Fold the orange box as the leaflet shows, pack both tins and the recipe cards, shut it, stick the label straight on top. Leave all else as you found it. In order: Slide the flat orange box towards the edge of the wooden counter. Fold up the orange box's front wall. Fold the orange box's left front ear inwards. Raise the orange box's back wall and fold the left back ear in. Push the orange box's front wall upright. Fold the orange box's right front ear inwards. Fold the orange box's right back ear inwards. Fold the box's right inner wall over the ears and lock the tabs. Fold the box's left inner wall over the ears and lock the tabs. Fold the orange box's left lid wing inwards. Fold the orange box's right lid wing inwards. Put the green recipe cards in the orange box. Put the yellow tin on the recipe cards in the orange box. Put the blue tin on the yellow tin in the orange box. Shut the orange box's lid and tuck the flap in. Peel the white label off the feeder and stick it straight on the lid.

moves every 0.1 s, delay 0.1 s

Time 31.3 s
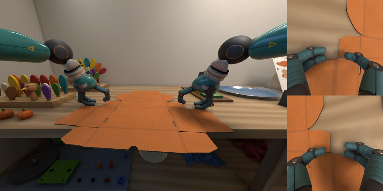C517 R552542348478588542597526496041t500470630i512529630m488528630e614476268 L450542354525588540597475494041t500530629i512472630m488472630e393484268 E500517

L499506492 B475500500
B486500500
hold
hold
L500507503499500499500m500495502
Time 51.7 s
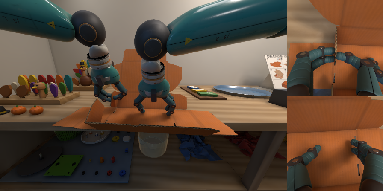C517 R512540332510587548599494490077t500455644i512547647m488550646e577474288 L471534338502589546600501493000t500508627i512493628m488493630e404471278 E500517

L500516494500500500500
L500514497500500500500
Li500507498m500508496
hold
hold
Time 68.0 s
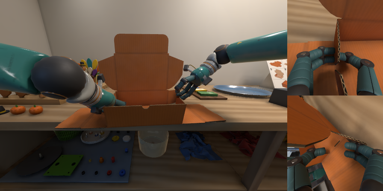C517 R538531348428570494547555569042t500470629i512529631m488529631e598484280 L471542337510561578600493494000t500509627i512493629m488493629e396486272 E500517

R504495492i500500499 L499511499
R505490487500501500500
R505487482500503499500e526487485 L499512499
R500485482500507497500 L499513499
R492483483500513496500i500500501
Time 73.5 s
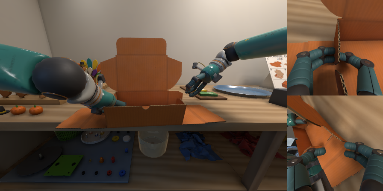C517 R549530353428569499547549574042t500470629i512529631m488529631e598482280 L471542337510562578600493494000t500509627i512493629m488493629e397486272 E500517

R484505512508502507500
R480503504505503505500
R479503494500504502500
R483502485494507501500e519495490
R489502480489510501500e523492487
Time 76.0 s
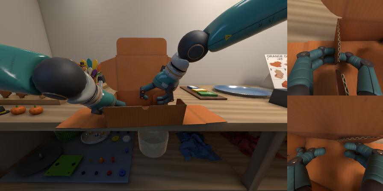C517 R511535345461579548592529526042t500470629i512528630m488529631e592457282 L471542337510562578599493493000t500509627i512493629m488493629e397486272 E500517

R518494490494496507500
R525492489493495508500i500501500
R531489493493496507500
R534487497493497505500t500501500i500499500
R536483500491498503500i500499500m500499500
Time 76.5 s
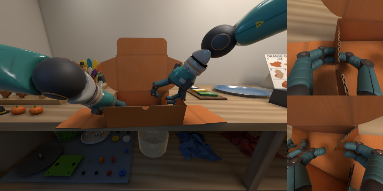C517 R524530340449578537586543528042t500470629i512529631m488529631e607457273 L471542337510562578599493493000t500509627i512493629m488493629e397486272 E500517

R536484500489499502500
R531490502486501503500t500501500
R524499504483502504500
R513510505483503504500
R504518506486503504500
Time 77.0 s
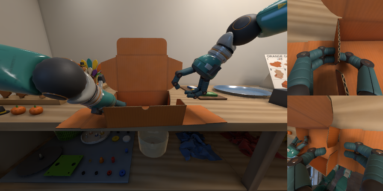C517 R540526340445581517583554514040t500471629i512528631m488528631e612462270 L471542337510562578600493493000t500509627i512493629m488493629e397486272 E500517

R501520505492502503500
R500518503497501501500
R500517502499501500500
R500517502
R500516501e498504503
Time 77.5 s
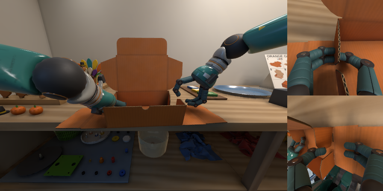C517 R541535341442581510582557505040t500471629i512528631m488528631e610469273 L471542337510562578600493493000t500509627i512493629m488493629e397486272 E500517

R499514501
R499511501
R500508501
hold
hold
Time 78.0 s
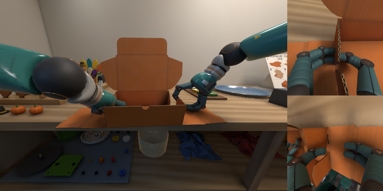C517 R541539341443581511582557505039t500471629i512528631m488526629e609469274 L471542337510562578600493493000t500509627i512493629m488493629e397486272 E500517

hold
R498507501m500504502
R498508500
R499509498 L498513499501501500500
R499509496500501502500m500505503 L498513498
R499509492499502502500 L498513497500502500500
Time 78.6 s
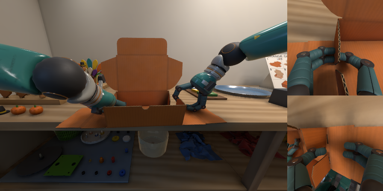C517 R541540341444582511583556505038t500471629i512528631m488525629e610469273 L471542337511562578599492492000t500509627i512493629m488493629e396486272 E500517

R499510487499503502500m500506503 L498513497500504500500
R500509484499504502500m500507504 L499513496501504501500
R500509483498504502500m500508504 L499513495501504501500
R501509485498504502500m500510504 L499513495500504500500
R501509488499504502500 L499514495500504500500
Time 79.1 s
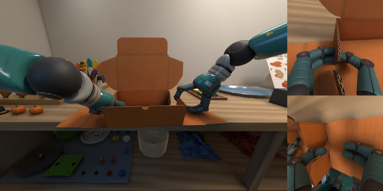C517 R541540336444582515583556501037t500471629i512528631m488524630e614466270 L472542337515562577599493487000t500509628i512493629m488493629e395485271 E500517

R500509491m500511503
R500510494m500512503 L499513495
Rm500512503
Rm500513503
R501510495
Rm500514503
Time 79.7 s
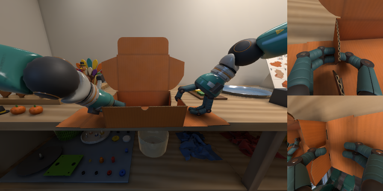C517 R541539334444582516583556499038t500471629i512528631m488525630e615465269 L472542336516562577599493485000t500509628i512493629m488493629e394485270 E500517

hold
Rm500514503
R501510495m500515503 L499514496500500500500
R501510494 L499514497500498500500
R502510493m500515503 L498513497500498500500
R502510493 L498513498500498500500e502507500
R502507494 L499513499501497500500e503507501
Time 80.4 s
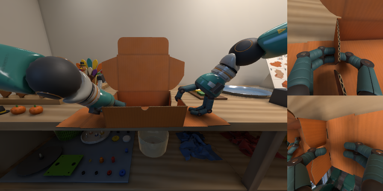C517 R541539333444582516583556499039t500471629i512528631m488527631e615464268 L472542337514562577599493488000t500509628i512493629m488493629e395485271 E500517

R503501496m500514503 L499513499501497500500
R504494499498501501500t500499500i500501500m500514503
R508486500498500500500
R512480498498498499500t500499500m500500499
R520484492496495497500i500501500m500491497
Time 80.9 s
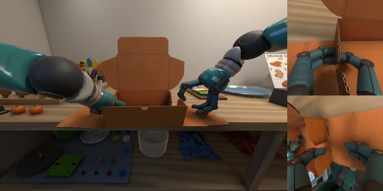C517 R545533332445583513583555499047t500470629i512528631m488541634e617461266 L472542337512562578599493490000t500509627i512493629m488493629e396485272 E500517

R528490486494493495500m500489497
R533498483493493494500
R533504482494494495500e509495488
R531513483496496498500e511500487
R528518486498498500500m500499500e512505486
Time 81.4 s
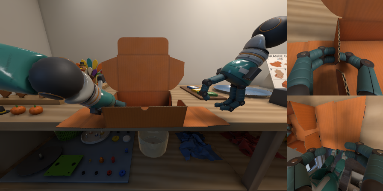C517 R562532322451587500587549503042t500470629i512529631m488530631e623459259 L472542337512562578599493490000t500509627i512493629m488493629e396485272 E500517

R521518490499499501500e510507490
R513512495499500501500
R506509497
R502502501
R500501501500500500500
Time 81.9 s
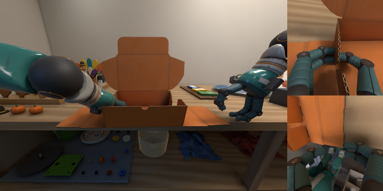C517 R568537319450587498587550503042t500470629i512529631m488530631e626461256 L472542337512562578599493490000t500509627i512493629m488493629e396485272 E500517

hold
R500502501
R500506499
R499512497
R497518495
R494521494
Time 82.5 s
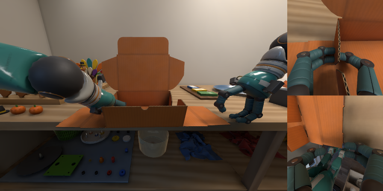C517 R568540318450587498587550503042t500470629i512529631m488530631e626462256 L472542337512562578599493490000t500509627i512493629m488493629e396485272 E500517

R488519495
R480519494
R477510494i500501503
R479499496i500501504
R483486500i500500505
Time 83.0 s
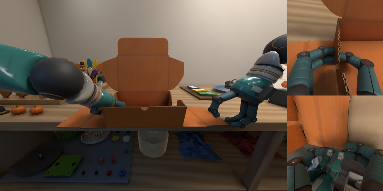C517 R562542316454589500589546503042t500470629i512529628m488530631e625461258 L472542337512562578599493490000t500509627i512493629m488493629e396485272 E500517

R488472506e497490501
R489465507i500500501e496485500 L498513499
R486466505i500500499
R482469503499500503500i500500498
R479471502499501505500
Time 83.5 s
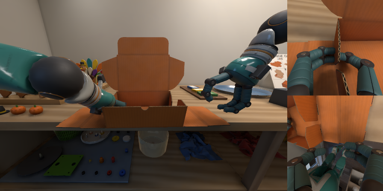C517 R554526318450587499587550503042t500470629i512529632m488530631e622455259 L472542337512562578599493490000t500509627i512493629m488493629e396485272 E500517

R477473504499504508500
R475476506498508512500
R475481508496513515500
R476485510494518517500
R477490510492522517500
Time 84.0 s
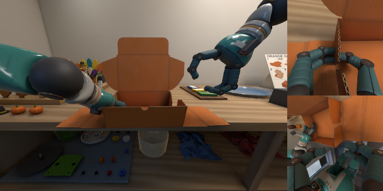C517 R541512321433574505574567487042t500470629i512529630m488529631e623455259 L472542337512562578599493490000t500509627i512493629m488493629e396485272 E500517

R478495509489523516500e502501498
R480500507486523513500
R483503505484524511500
R486506504482523507500
R488507504480523504500
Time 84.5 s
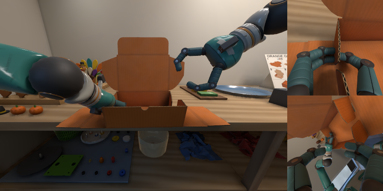C517 R529510324423559522540572443042t500470629i512529630m488529631e622454259 L472542337512562578599493490000t500509627i512493629m488493629e396485272 E500517

R490510503479522500500
R493511502478521497500
R494511502477519494500
R495511501476517490500
R497511501477516487500
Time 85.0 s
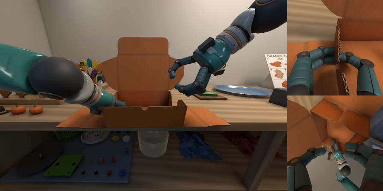C517 R525515325435572524512541410042t500470629i512529630m488529631e609439265 L472542337512562578599493490000t500509627i512493629m488493629e396485272 E500517

R497510502479514487500e459474515
R498508502484510490500e468484512
R498505501490506494500e480493508
R499504501495503497500
R500501501498501499500
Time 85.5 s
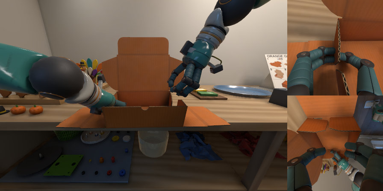C517 R524519325453587511498512401042t500470629i512529630m488529631e595431270 L472542337512562578599493490000t500509627i512493629m488493629e396485272 E500517

hold
hold
R504501504502496499500
R509502507505491499500
R515502510508485498500
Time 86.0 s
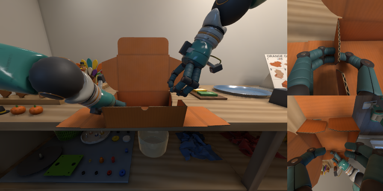C517 R526519326453588511502513401042t500470629i512529630m488529631e596432270 L472542337512562578599493490000t500509627i512493629m488493629e396485272 E500517

R521501513511479496500
R525501515513476496500
R526501516514474496500
R526501517514474496500
R525502517514474495500
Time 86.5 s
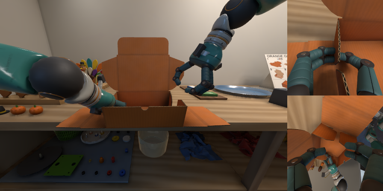C517 R538519333455589511544533416042t500470629i512529630m488529631e604440270 L472542337512562578599493490000t500509627i512493629m488493629e396485272 E500517

R523505517515475493500
R521509519516476492500e502507501
R517513520517478490500
R515516521518480488500
R514518521518481487500
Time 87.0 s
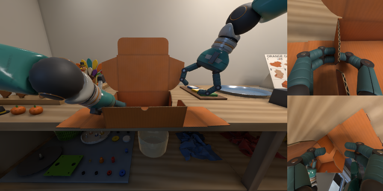C517 R550524343463591519580542457042t500470629i512529630m488529631e606445271 L472542337512562578599493490000t500509627i512493629m488493629e396485272 E500517

R514519522518481487500
R512520523518482488500
R511521523516484489500
R508522524511488492500
R504523523506494495500
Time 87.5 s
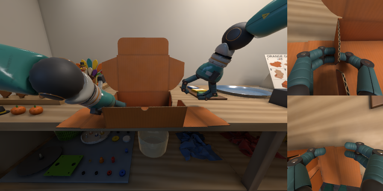C517 R557534355474589537596529499042t500470629i512529630m488529631e604452274 L472542337512562578599493490000t500509627i512493629m488493629e396485272 E500517

R501522517503498498500
R500517510
R500511503
R500506499
R500505494
